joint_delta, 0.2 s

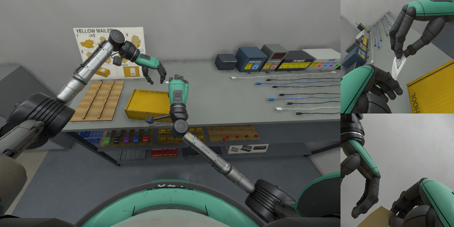R joints 11 16 -48 113 -77 -51 80, 510 -13 1034, 91 0 -40, 40 -1 91, 0, tips 16 42 123, 21 53 124, 4 52 125, -12 50 121, -27 50 110. L joints 63 25 -45 67 93 -81 -60, 561 67 1005, 0 -18 -98, -2 98 -18, 32, tips 15 -23 124, 21 -70 125, 4 -70 125, -12 -71 121, -27 -73 109. Torso joints 312. Base. Head 0 50. Camera 102 1 1359, 59 0 -80, 0 -100 0

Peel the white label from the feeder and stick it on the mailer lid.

R500501501501500500501500t501512495i499492497m501496498r500500501l500500500 L500499500500499500501501t500501500i500500500m500500500l500500500 B493543479 E501500
